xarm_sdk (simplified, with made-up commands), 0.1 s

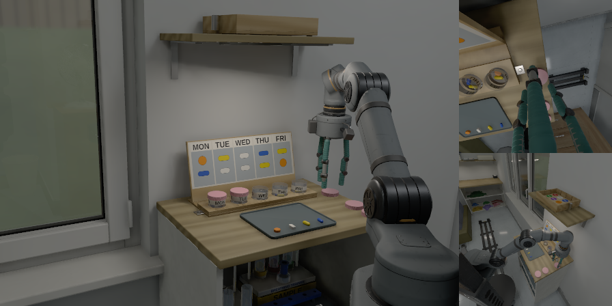R 236 -579 845, 0 1 -100, -27 -96 -1, 60. Base. Camera 183 742 1253, 26 -93 -25, -96 -27 2
arm.set_servo_cartesian([235.8, -579.4, 844.8, -179.5, -0.1, -15.4])
arm.set_gripper_position(402)
base.move(0.0, 0.0, 0.0)

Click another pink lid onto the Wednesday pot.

arm.set_servo_cartesian([229.3, -586.3, 840.8, -179.9, -0.1, -15.4])
base.move(0.2, 0.2, 0.0)
